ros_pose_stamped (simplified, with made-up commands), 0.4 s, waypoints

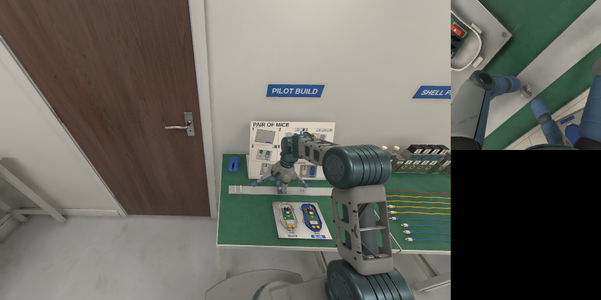R 503 -185 32, 0 0 -100, 98 -18 0, 28, tips 0 -24 158, 123 0 138, 0 24 158, -124 0 138. Base. Camera 24 150 709, 76 -11 -64, -15 -99 0
pose: {position: {x: 0.5028, y: -0.1849, z: 0.0317}, orientation: {x: -0.767, y: -0.642, z: -0.001, w: 0.001}}
gripper: {position: 0.0284}
thumb: {thumb_x: 0.0000, thumb_y: -0.0236, thumb_z: 0.1575}
index: {index_x: 0.1235, index_y: 0.0000, index_z: 0.1385}
middle: {middle_x: 0.0000, middle_y: 0.0239, middle_z: 0.1577}
ring: {ring_x: -0.1240, ring_y: 0.0000, ring_z: 0.1380}
base: {forward: 0.0000, left: 0.0000, turn_left: 0.000}

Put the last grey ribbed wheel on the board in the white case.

pose: {position: {x: 0.5025, y: -0.1849, z: 0.0270}, orientation: {x: -0.767, y: -0.642, z: -0.002, w: 0.000}}
gripper: {position: 0.0283}
index: {index_x: 0.1238, index_y: 0.0000, index_z: 0.1382}
middle: {middle_x: 0.0000, middle_y: 0.0240, middle_z: 0.1576}
ring: {ring_x: -0.1232, ring_y: 0.0000, ring_z: 0.1387}
base: {forward: 0.0001, left: 0.0000, turn_left: 0.000}
